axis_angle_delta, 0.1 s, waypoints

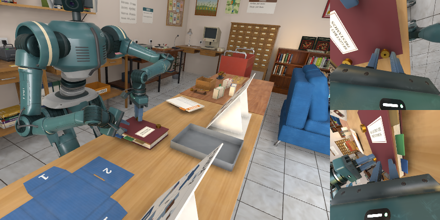R 372 -63 58, 0 83 -56, -1 -56 -83, 19. L 353 60 52, 0 1 -100, -87 49 0, 31. Base. Camera 893 -672 493, -43 81 -40, 86 50 8

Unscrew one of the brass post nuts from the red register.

right position: 0.0 0.0 -0.4; rotation: -0.83 0.40 -0.39 0.5; gripper: 2.0
left position: 0.0 0.0 0.0; rotation: -0.01 0.02 -1.00 30.5
base: 0.0 0.0 0.0
